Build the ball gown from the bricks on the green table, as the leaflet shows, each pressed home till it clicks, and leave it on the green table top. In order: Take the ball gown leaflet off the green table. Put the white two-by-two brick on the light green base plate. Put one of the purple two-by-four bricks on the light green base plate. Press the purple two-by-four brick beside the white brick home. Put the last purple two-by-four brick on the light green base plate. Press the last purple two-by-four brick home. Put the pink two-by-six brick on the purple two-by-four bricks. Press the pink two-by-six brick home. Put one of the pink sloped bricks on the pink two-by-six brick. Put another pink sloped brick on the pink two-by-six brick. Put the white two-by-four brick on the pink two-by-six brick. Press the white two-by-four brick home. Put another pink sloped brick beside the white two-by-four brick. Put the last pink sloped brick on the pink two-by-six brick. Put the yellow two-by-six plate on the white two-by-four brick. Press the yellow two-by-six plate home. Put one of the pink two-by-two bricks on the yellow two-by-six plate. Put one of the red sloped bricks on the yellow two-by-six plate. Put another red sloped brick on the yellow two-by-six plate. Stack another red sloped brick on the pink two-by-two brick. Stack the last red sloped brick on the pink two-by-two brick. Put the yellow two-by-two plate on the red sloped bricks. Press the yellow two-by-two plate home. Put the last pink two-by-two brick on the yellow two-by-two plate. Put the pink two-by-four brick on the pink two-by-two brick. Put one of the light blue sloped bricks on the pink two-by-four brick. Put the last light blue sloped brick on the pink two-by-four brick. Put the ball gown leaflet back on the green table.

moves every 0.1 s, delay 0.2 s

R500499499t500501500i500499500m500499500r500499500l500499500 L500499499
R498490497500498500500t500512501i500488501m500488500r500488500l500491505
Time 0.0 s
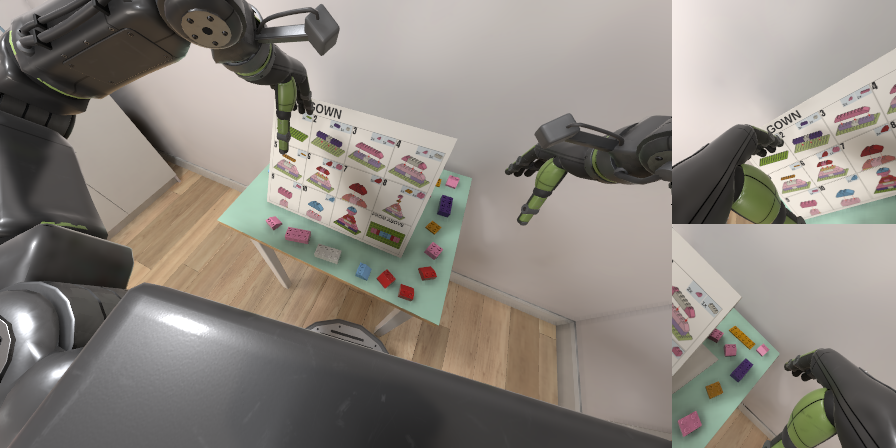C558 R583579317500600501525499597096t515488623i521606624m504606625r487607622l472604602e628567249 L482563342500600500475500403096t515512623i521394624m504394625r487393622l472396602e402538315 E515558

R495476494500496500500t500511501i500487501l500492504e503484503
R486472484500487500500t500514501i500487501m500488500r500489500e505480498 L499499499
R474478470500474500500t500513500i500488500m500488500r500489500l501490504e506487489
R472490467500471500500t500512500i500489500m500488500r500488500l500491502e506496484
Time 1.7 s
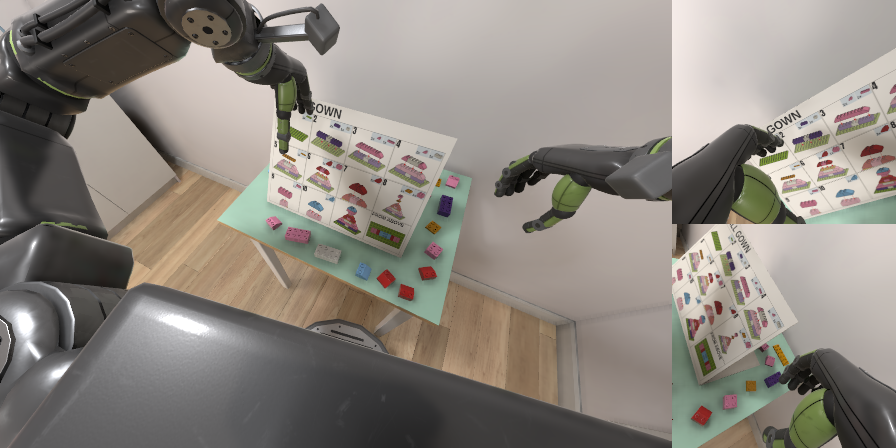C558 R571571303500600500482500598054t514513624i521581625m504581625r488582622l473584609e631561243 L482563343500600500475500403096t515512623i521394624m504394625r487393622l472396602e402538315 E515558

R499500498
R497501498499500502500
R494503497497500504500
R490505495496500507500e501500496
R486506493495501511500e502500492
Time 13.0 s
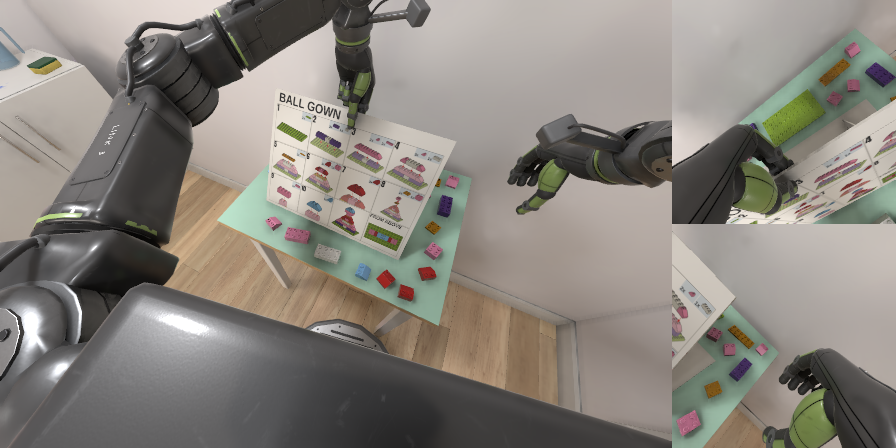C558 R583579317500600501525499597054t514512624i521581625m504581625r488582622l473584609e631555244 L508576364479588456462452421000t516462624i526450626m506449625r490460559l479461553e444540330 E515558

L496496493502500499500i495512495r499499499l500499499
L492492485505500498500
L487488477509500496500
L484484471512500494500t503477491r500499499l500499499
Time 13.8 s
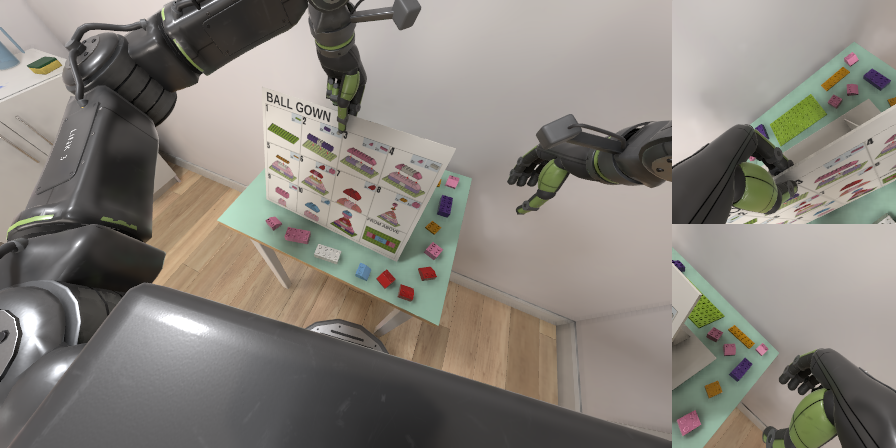C558 R583579317500600501525499597054t514512624i521581625m504581625r488582622l473584609e632555244 L502567351488596475459472413000t515462624i525450626m506448625r490458556l478458551e426537327 E515558

L501469499
L501478500
L499488499
L498495499
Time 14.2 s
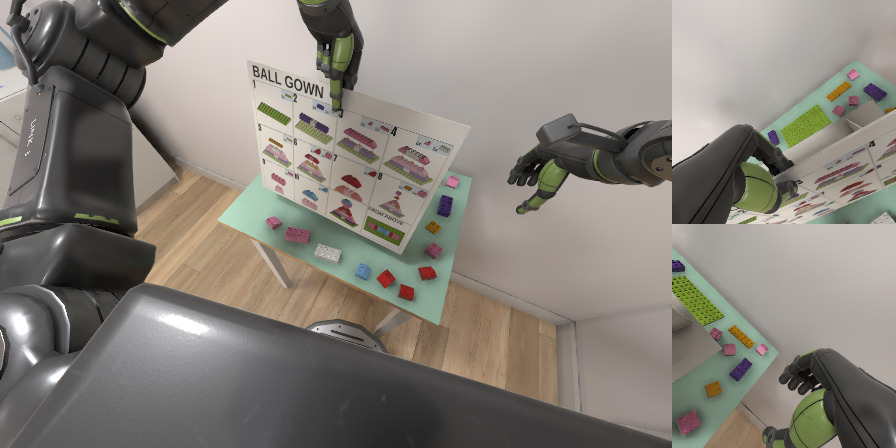C558 R583579317500600501525500597054t514512624i521581625m504581625r488582622l473584609e631555244 L501553348490597479459476412000t515462624i525450626m506448625r490458556l478458551e426530325 E515558

hold
L499498499
hold
B501504500
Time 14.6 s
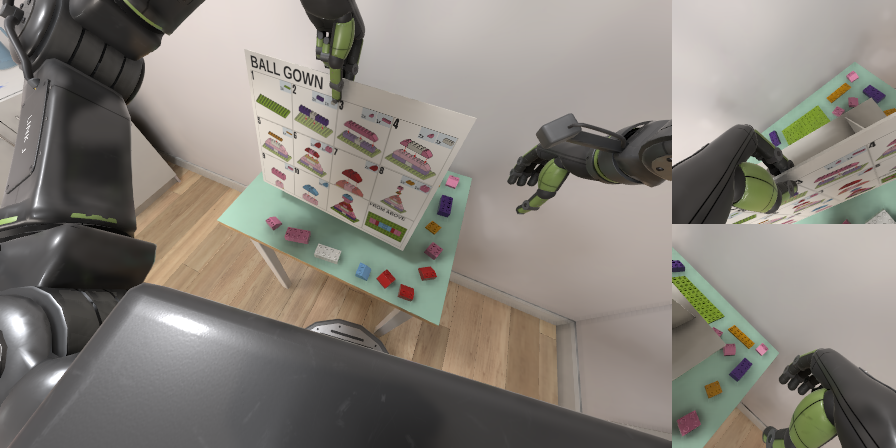C558 R583579317500600501525499597054t514512624i521581625m504581625r488582622l473584609e632555244 L501551348490597479459476412000t515462624i525450626m506448625r490458556l478458551e427530325 E515558

B502510500
B503517500
B504525500
B506532501
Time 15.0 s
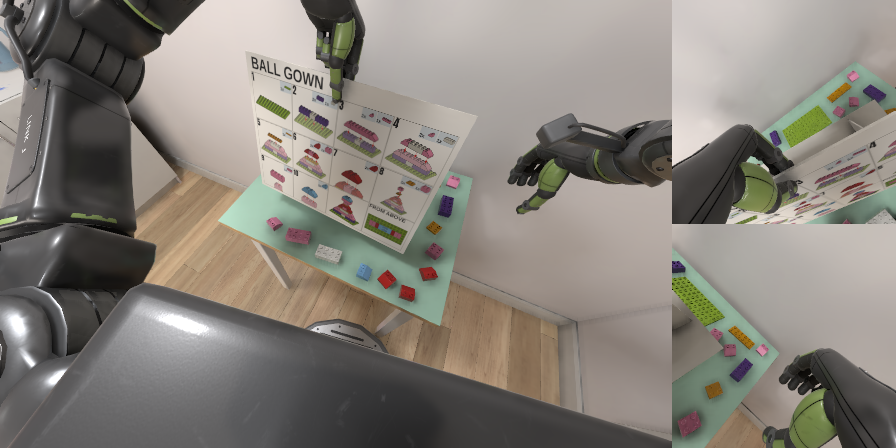C558 R582579317499600501525499597054t514512624i521581625m504581625r488582622l473584609e629555245 L501551348490597479459476412000t515462624i525450626m507448625r490458556l478458551e424530326 E515558

B507538501
B508544500
B509549500
B510554500
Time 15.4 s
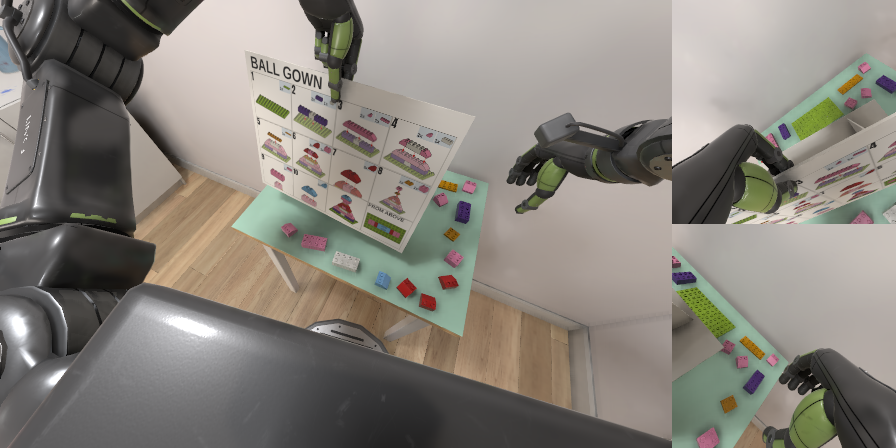C558 R582579317500600501525499597054t514512624i521581625m504581625r488582622l473584609e631555245 L501551349490597478459476412000t515462624i525450626m507448625r490458556l478458551e426530325 E515558

B510558501
B511563501
B511565501
B512567500
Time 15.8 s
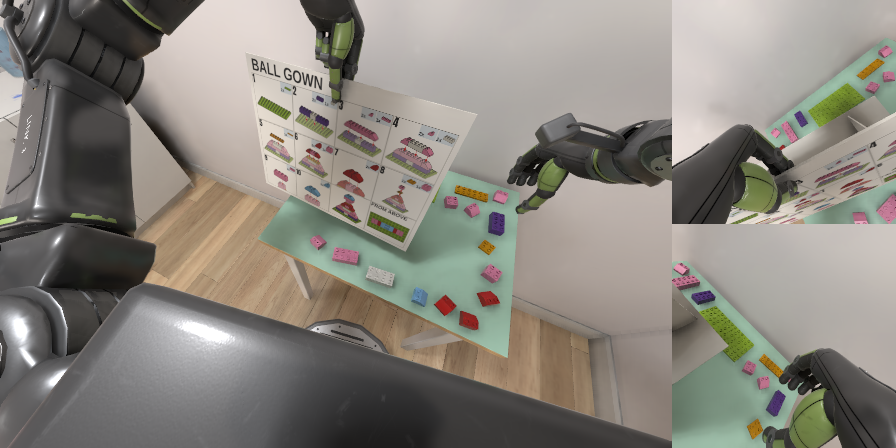C558 R582579317499600501525499597054t514512624i521581625m504581625r488582622l473584609e627555246 L501551348490597478459476412000t515462624i525450626m507448625r490458556l478458551e422530327 E515558

B512569500
B512569501
Lt504477490i495513494m499509495r500499500 B513570501
B513569501
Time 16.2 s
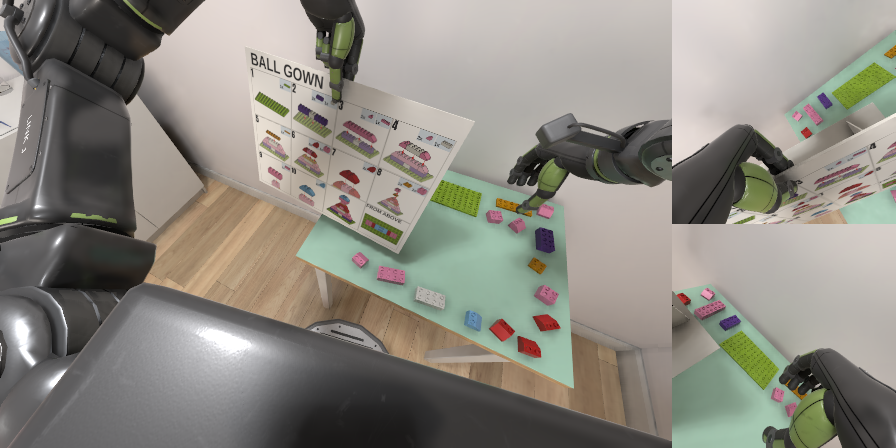C558 R583579317500600501525499597054t514512624i521581625m504581625r488582622l473584609e628555246 L501551348490597478459476412000t515462624i525450626m507448625r490458556l478458551e423530327 E515558

B512567501
B511565501
B511562500
B511559500
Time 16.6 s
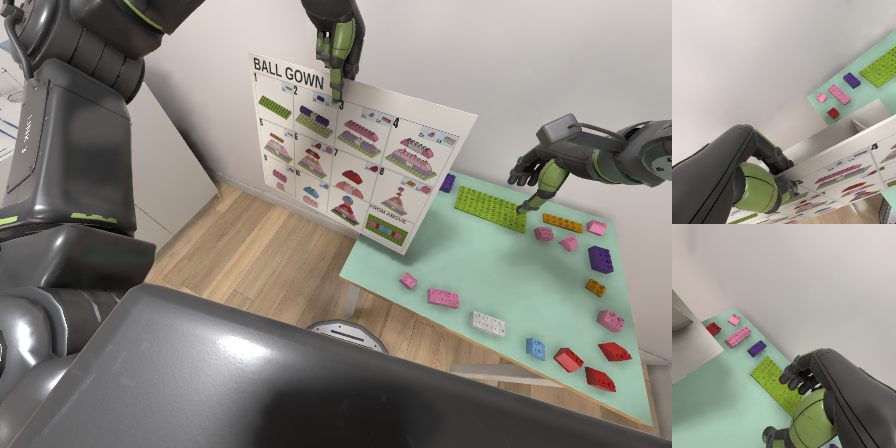C558 R583579317500600501525500597054t514512624i521581625m504581625r488582622l473584609e628554245 L501551348490597478459476412000t515461624i525450625m507448625r490457556l478458551e424530326 E515558

B510554500
B509550501
B508545501
B507538500
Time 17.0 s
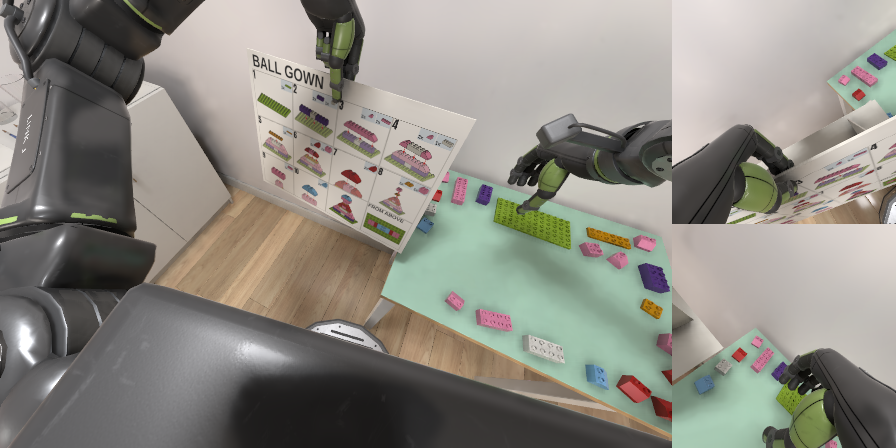C558 R583579317500600501525499597054t514512624i521581625m504581625r488582622l473584609e632554244 L501551348490597478459476412000t516461624i525450625m507448625r490457556l478458551e427530325 E515558

B506532500
B504525500
B503519500
B502511500
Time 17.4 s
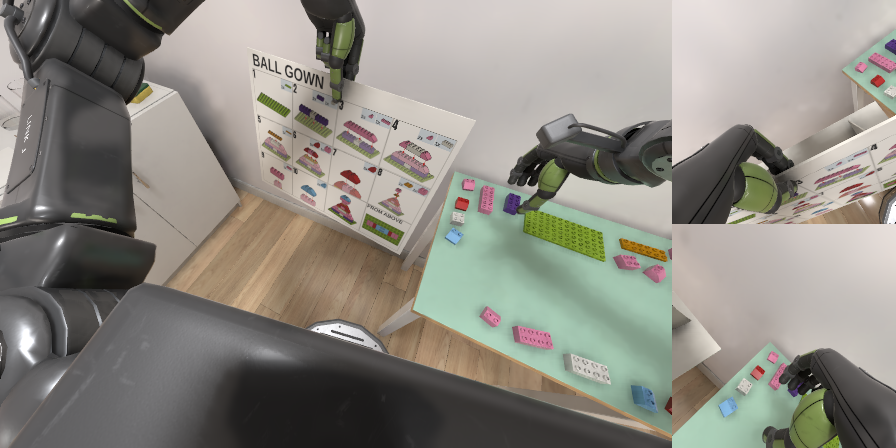C558 R583579317500600501525499597054t514512624i521581625m504581625r488582622l473584609e631554244 L501551348490597478458476412000t516461624i525450625m507448625r490457556l478458551e426530325 E515558

hold
hold
hold
hold
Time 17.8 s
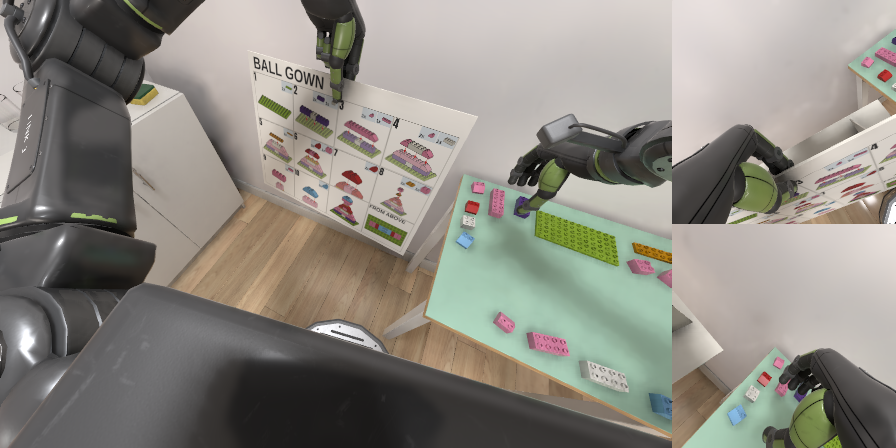C558 R583579317500600501525499597054t514512624i521581625m504581625r488582622l473584609e632554244 L501551348490597478459476412000t516461624i525450625m507448625r490457556l478458551e427530325 E515558

hold
hold
R499500499 L498500499
R499505499e500507500 L499505499e501506500
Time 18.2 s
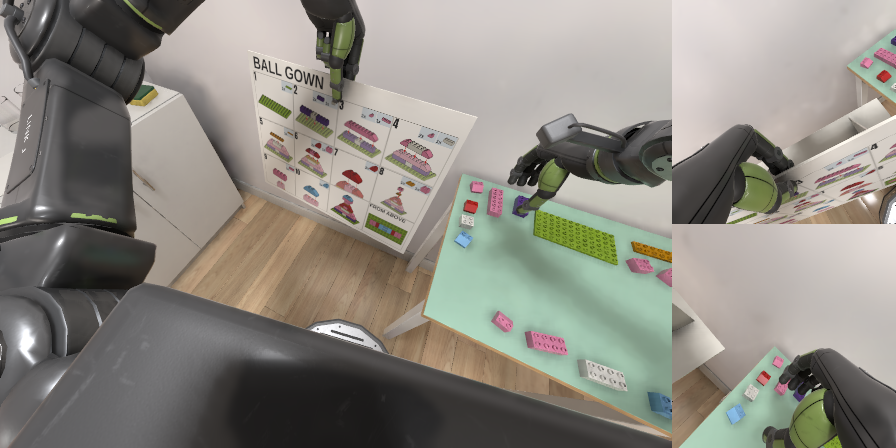C558 R583579317500600501525499597054t514512624i521581625m504581625r488582622l473584609e631555244 L501551348490597479459476412000t516461624i525450625m507448625r490457556l478458551e427530325 E515558

R499513499e500515501 L500512499e501514500
R499520499e500521501 L500518499e501520500
R500523499e500523500 L500522499e500523500
R500525499e500524499 L499525499e500525501
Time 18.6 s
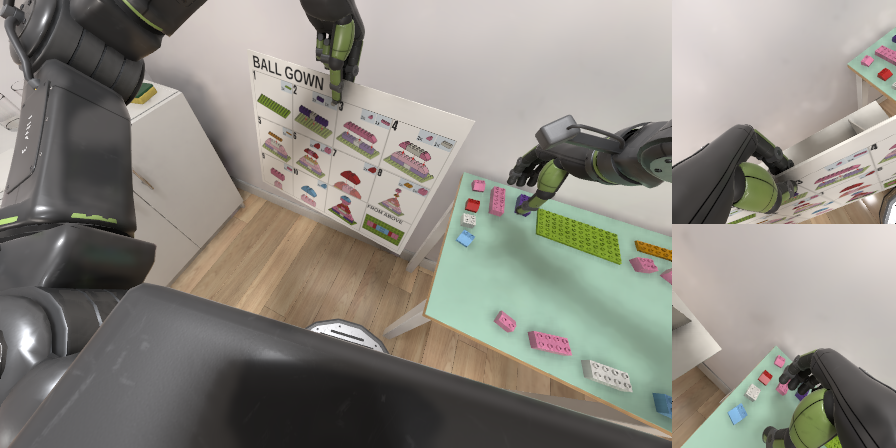C558 R583580317500600501525500597054t514512624i521581625m504581625r488582622l473584609e631555244 L501552348490597478459476412000t516461624i525450625m507448625r490457556l478458551e427530325 E515558

R499522499e500522500 L499522499e500523501
R499519499e500520500 L499518499e500520500
R499519499e500520500 L499518499e500519500
R499517499e500519501 L499517499e501519500
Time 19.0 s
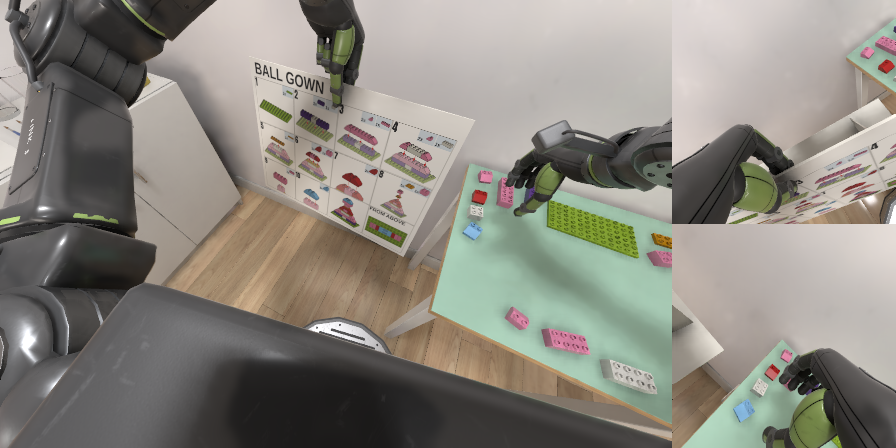C558 R583581317500600501525499597054t514512624i521581625m504581625r488582622l473584609e632556243 L501553348490597478459476412000t516461624i525450625m507448625r490457556l478458551e426532325 E515558

R499518499e500520501 L499518499e501520500
R499521499e500522501 L499519499e501521500
R499521499e500522500 L499520499e501521500
R500517500e500520501 L499517500e501519500
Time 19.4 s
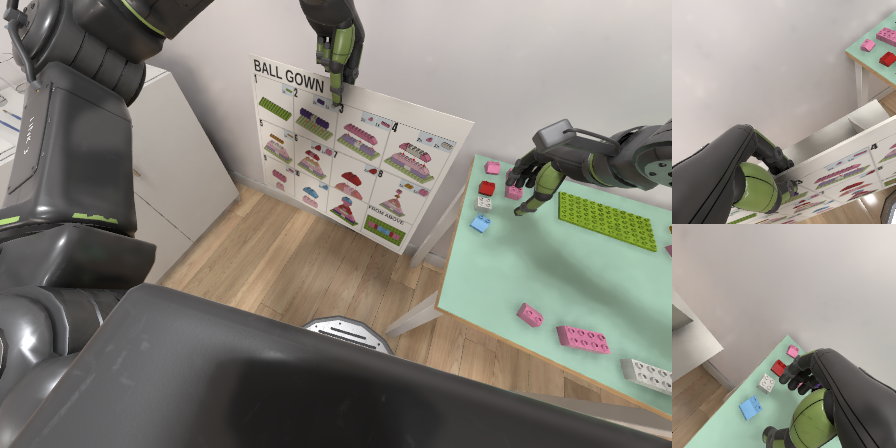C558 R583581317500600501525500597054t514512624i521581625m504581625r488582622l473584609e632556244 L501553348490597478459476412000t516461624i525450625m507448625r490457556l478458551e426532326 E515558

R500511500e500517502 L499511500e502516500
R499504499e500508501 L500504499
R499500499e499502502
hold
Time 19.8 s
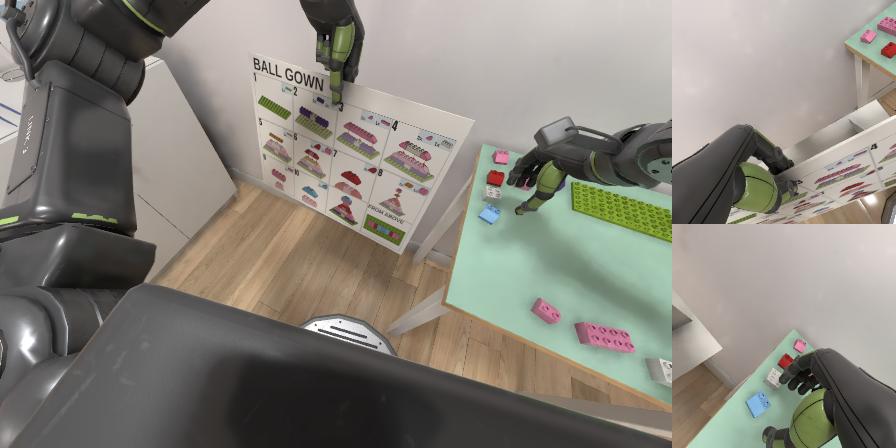C558 R583579317500600501525499597054t514512624i521581625m504581625r488582622l473584609e632554244 L501551348490597478458476412000t516461624i525450625m507448625r490457556l478458551e427530326 E515558

hold
Lt505477490
E499500
E486493
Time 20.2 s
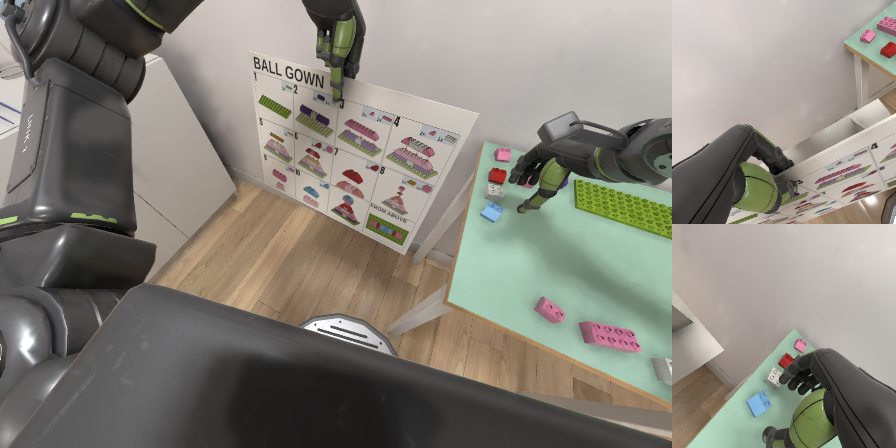C558 R583579317500600501525499597054t514512624i521581625m504581625r488582622l473584609e632554244 L501551348490597479459476412000t516461624i525450625m507448625r490457556l478458551e427530326 E515558

E458478
E425460
E398447
E387441
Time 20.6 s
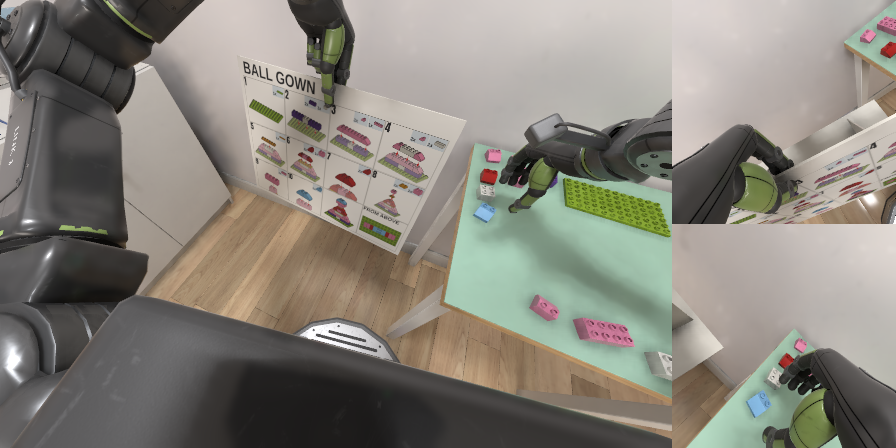C555 R574580324500600501515499599054t514512624i521581625m504581625r488582622l473584609e630555256 L490552347492597478468476408000t516461624i525450626m507448625r490457556l478458551e418530317 E510555

E395446
E421459
hold
hold
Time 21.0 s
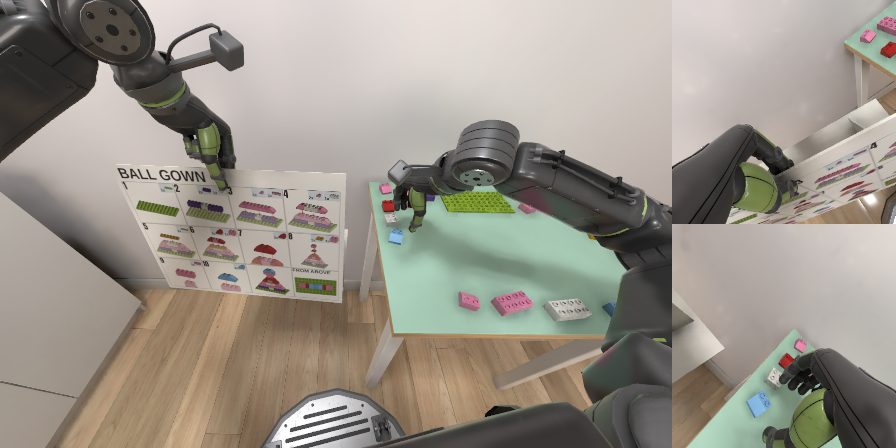C540 R521585345499600500466500594054t514512624i521581625m504581625r488582622l473584609e603560312 L436557325504597477515476404000t516461624i525450626m507448625r490457556l478458551e388535264 E481540

hold
hold
hold
hold
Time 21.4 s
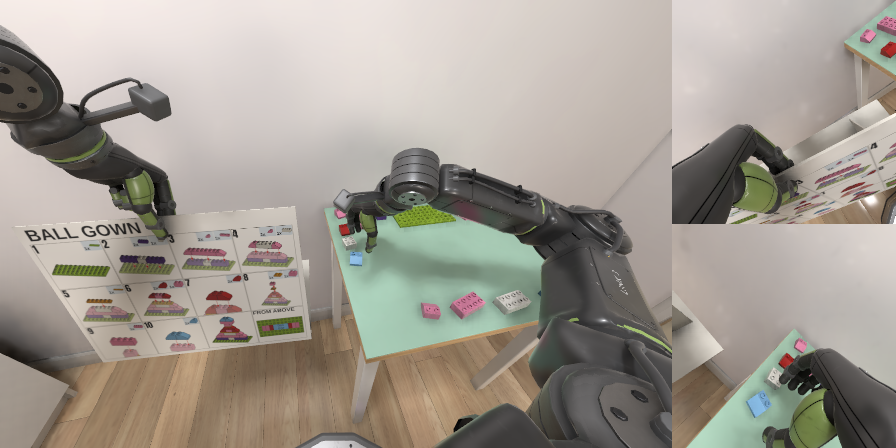C538 R514585346499600500460499592054t514512624i521581625m504581625r488582622l473584609e597561318 L430558320505597477522476405000t516461624i525450626m507448625r490457556l478458551e386536256 E477538

hold
L499505495500499500500
L498512491500497500500
L496521487500494500500
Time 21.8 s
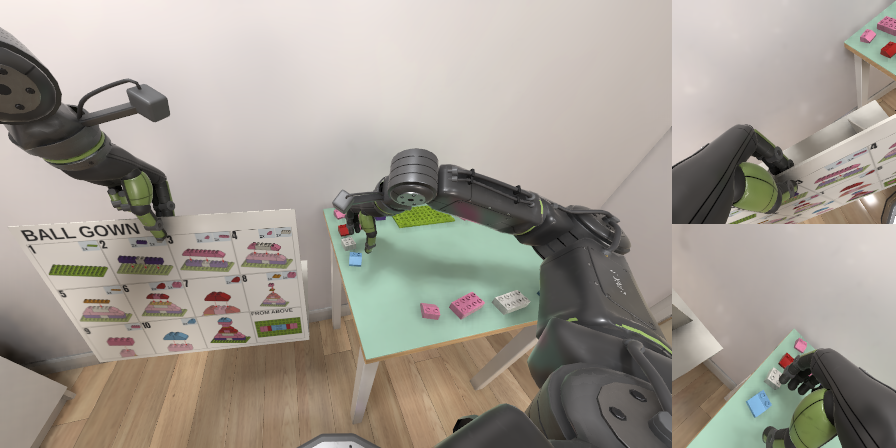C538 R514585346499600500460499592054t514512624i521581625m504581625r488582622l473584609e597561318 L430558320505597477522476405000t516461624i525450626m507448625r490457556l478458551e385537255 E477538

L495529483500492500500
L494539478500491500500
L493544476500489500500
L493548474500488500500e486520478
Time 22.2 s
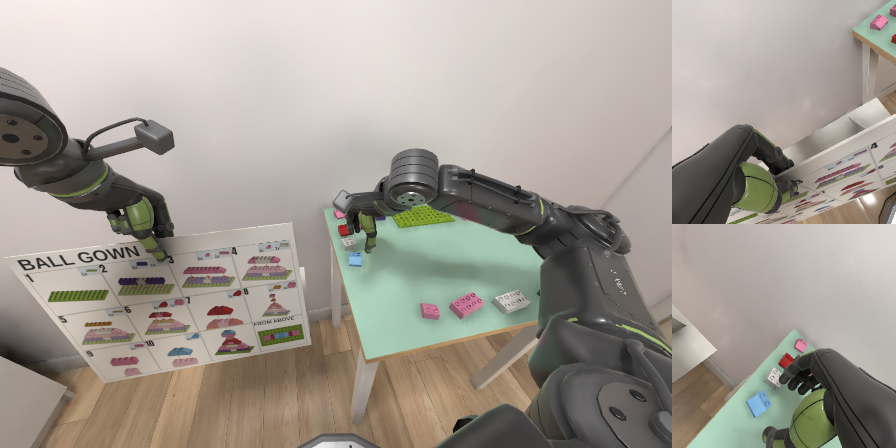C538 R514585346499600500460499592054t514512624i521581625m504581625r488582622l473584609e597561318 L428569314507597478531477408000t516461624i525450626m507448625r490457556l478458551e380544250 E477538

L493549473500488500500e487521477
L493549472500488500500e489521477
L493550472500487500500
L493549473499487500500
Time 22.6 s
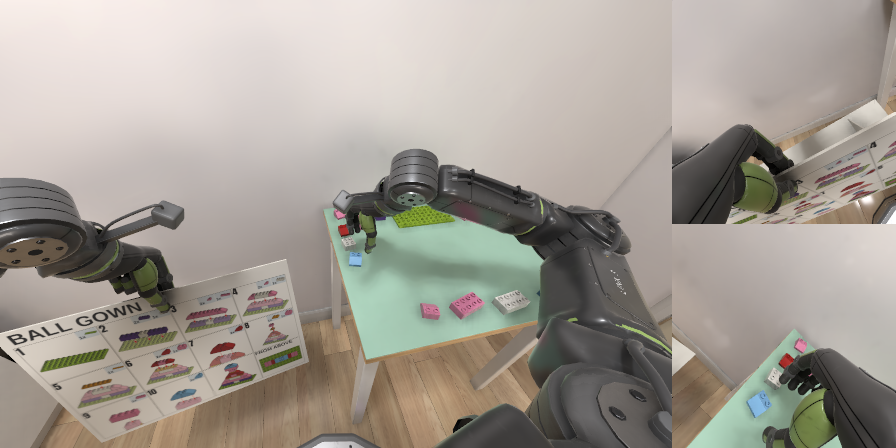C538 R514585346499600500460499592054t514512624i521581625m504581625r488582622l473584609e597561318 L426592302511597480547477415000t516461624i525450626m507448625r490457556l478458551e374554239 E477538

L494549474499488500500
L494549473500488500500
L493549473500488500500
L493549473500488500500
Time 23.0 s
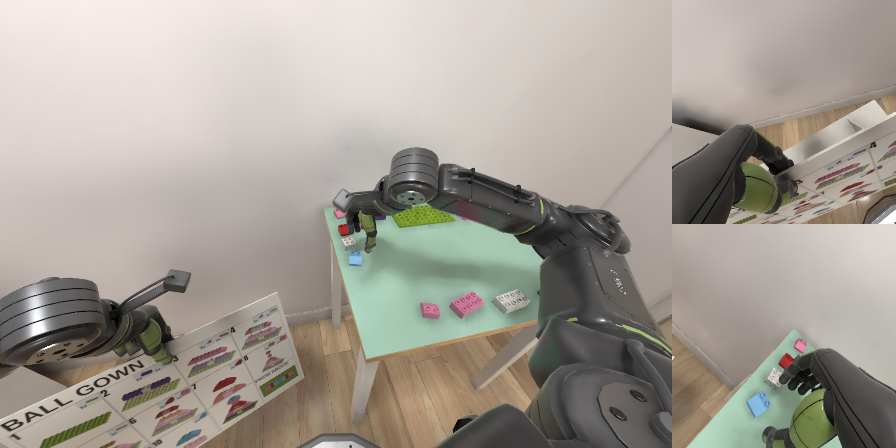C538 R514585346499600500460499592054t514512624i521581625m504581625r488582622l473584609e597561319 L423614291515597482562476425000t516461624i525450626m507448625r490457556l478458551e372564230 E477538

L493550473500488500500e500518480
L494549474500488500500e501517482
L494549475500488501500e502519485
L494551477500489501500e504521488
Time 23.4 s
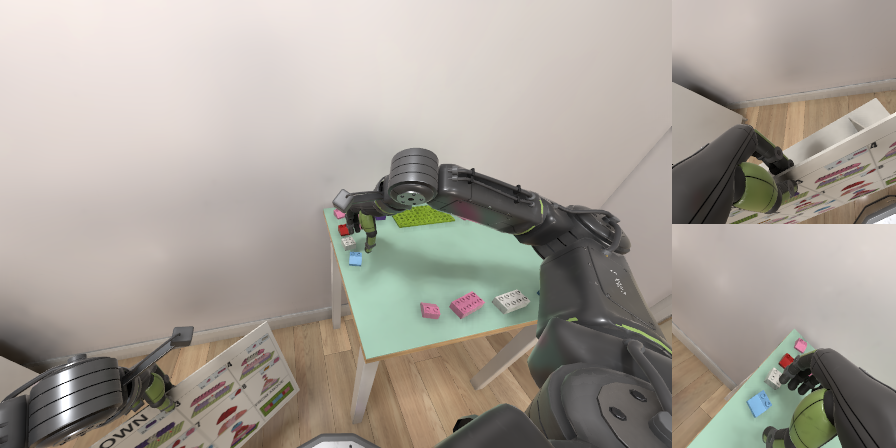C538 R514586346499600500460499592054t514512624i521581625m504581625r488582622l473584609e597561319 L420640278519597485576476440000t516461624i525450626m507448625r490457556l478458551e372573221 E477538

L494552480500491500500e505520490
L496553483500492500500e506521494
L497554486500493500500e508522499
L497554489500495500500e510523502
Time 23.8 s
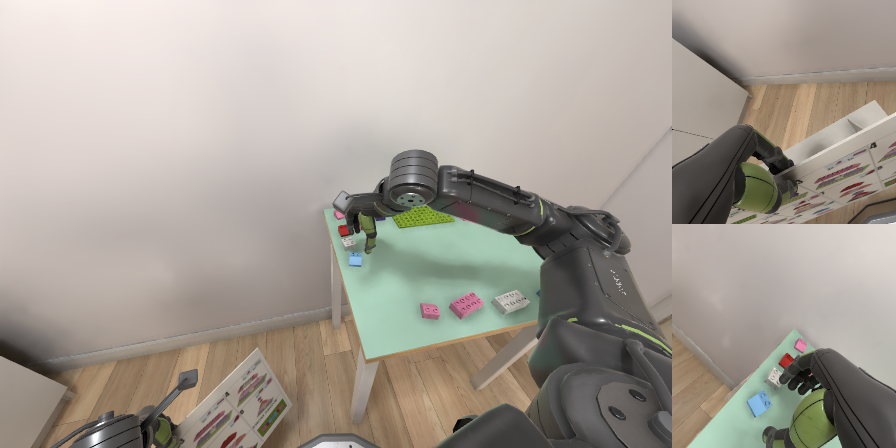C538 R514586346499600500460499592054t514512624i521581625m504581625r488582622l473584609e597561319 L418661269520597488584476451000t516461624i525450626m507448625r490457556l478458551e374583217 E477538

L498555492500496500500e511525505
L499556495e514527508
L499554498501499500500e516527509
L499554499e519528510
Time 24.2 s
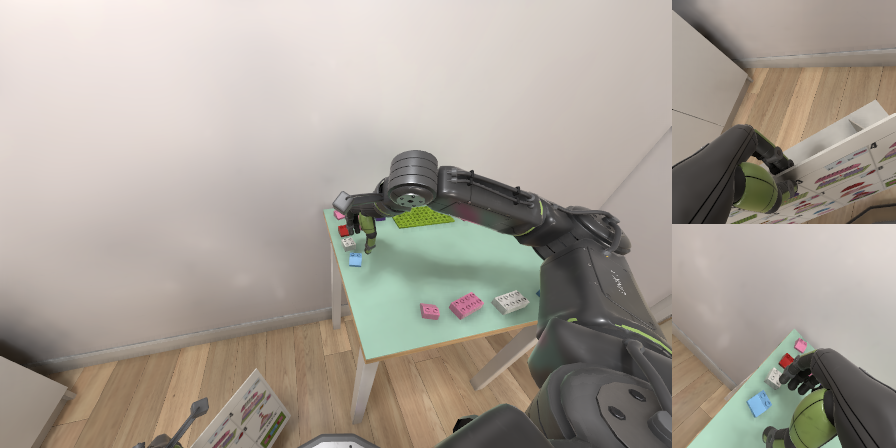C538 R514586346499600500460499592054t514512624i521581625m504581625r488582622l473584609e597561319 L417686265521597489587476457000t516461624i525450626m507448625r490457556l478458551e379594220 E477538

L500552499e521528510
L500546500e521525509
L500539500500499501500e519522508
L499528501e515516506
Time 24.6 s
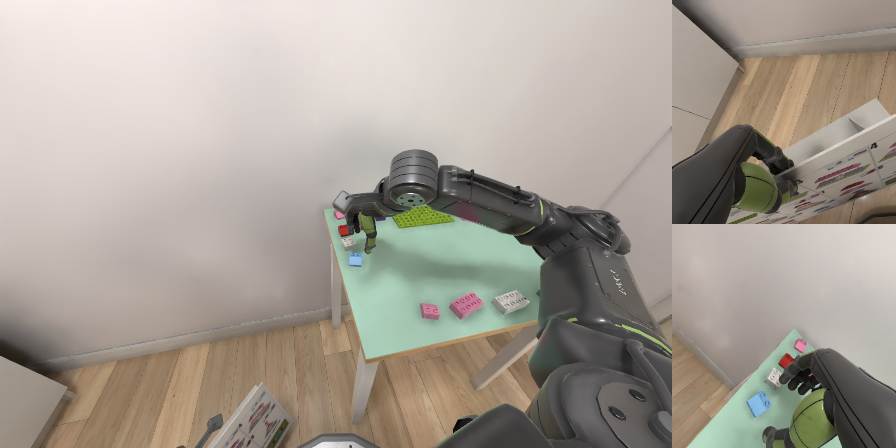C538 R514586346499600500460499592054t514512624i521581625m504581625r488582622l473584609e597561319 L417713264522597489587476457000t516461624i525450626m507448625r490457556l478458551e388606224 E477538

L500519500e511511504
L500508500
hold
hold
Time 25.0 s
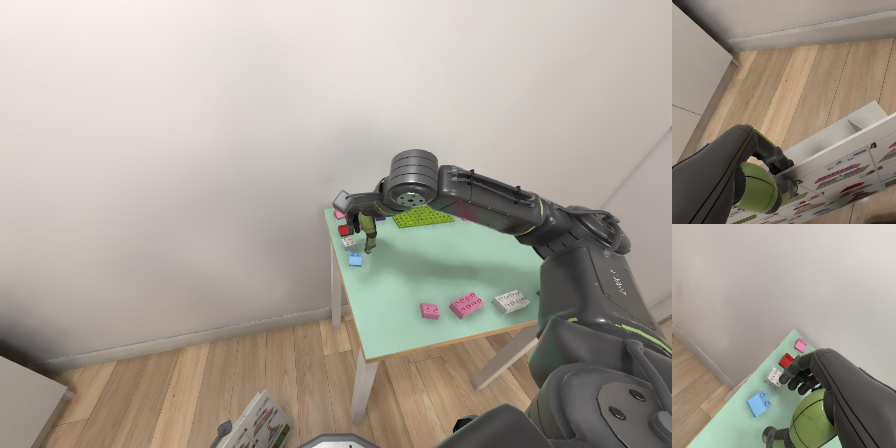C538 R514585346499600500460499592054t514512624i521581625m504581625r488582622l473584609e597561319 L417722264521597489587477458000t516461624i525450626m507448625r490457556l478458551e393611226 E477538

hold
hold
hold
L500499501
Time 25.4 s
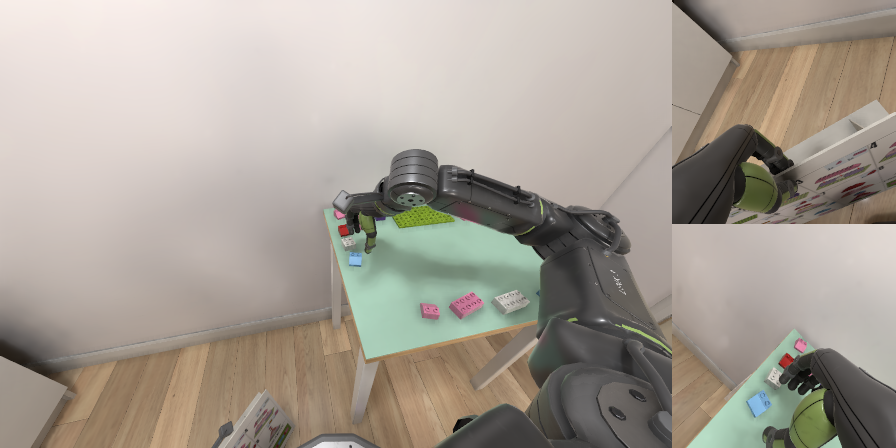C538 R514585346499600500460499592054t514512624i521581625m504581625r488582622l473584609e597561319 L417722264521597489587477458000t516461624i525450626m507448625r490457556l478458551e393611226 E477538

L500499502
hold
L500499501
hold
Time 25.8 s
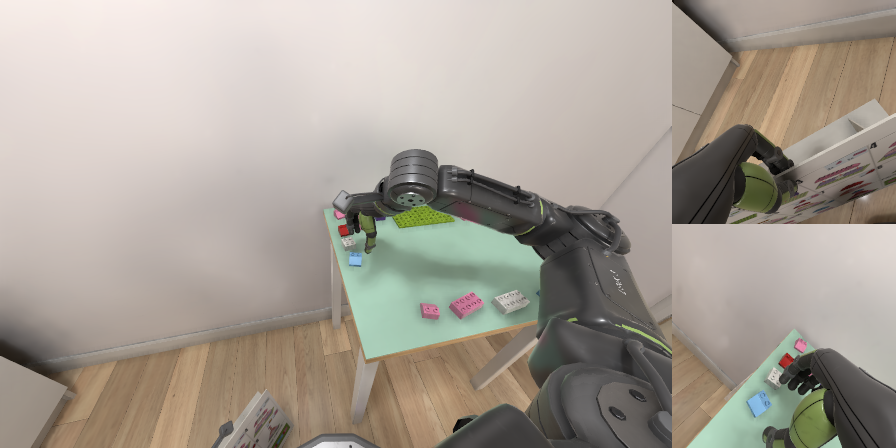C538 R514585346499600500460499592054t514512624i521581625m504581625r488582622l473584609e597561319 L417723265521597489587477457000t516461624i525450626m507448625r490457556l478458551e393611226 E477538

hold
L500500499
L500502499
L500503500
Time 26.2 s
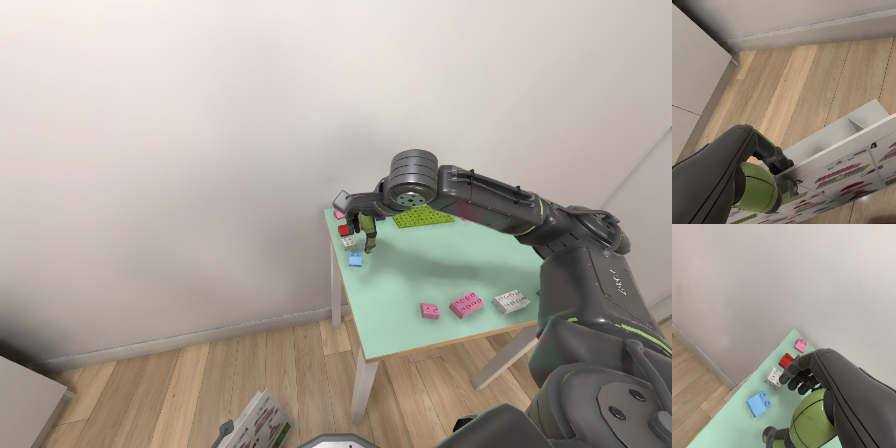C538 R514585346499600500460499592054t514512624i521581625m504581625r488582622l473584609e597561319 L417723265521597489588477457000t516461624i525450626m507448625r490457556l478458551e394612226 E477538

L500504500
L500504500
L500504500
L500504500
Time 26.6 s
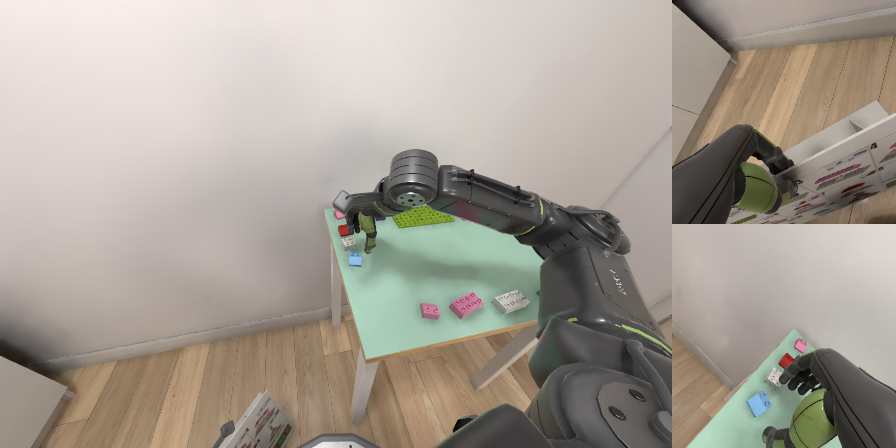C538 R514585346499600500460499592054t514512624i521581625m504581625r488582622l473584609e597561319 L417725265521597489587477457000t516461624i525450626m507448625r490457556l478458551e395613227 E477538

L500504500
L500504500
L500504500
L499504500
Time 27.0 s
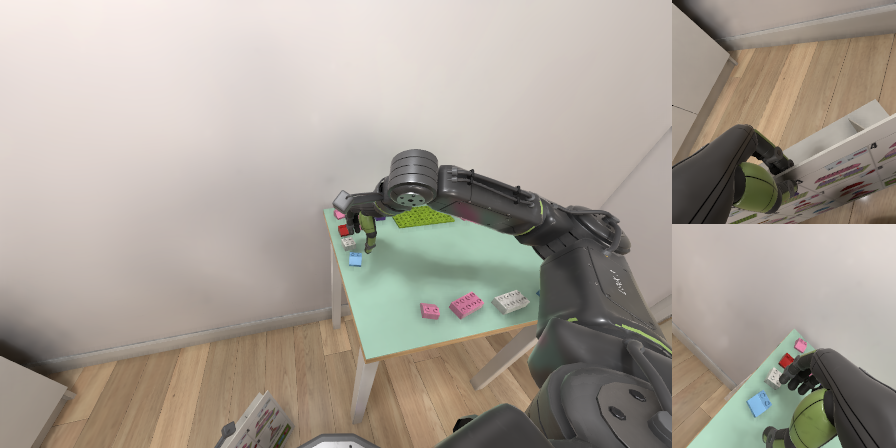C538 R514585346499600500460499592054t514512624i521581625m504581625r488582622l473584609e597561319 L417727265521597489587477457000t516461624i525450626m507448625r490457556l478458551e397614227 E477538

L500504500
L500505500
L500505500
L500504499
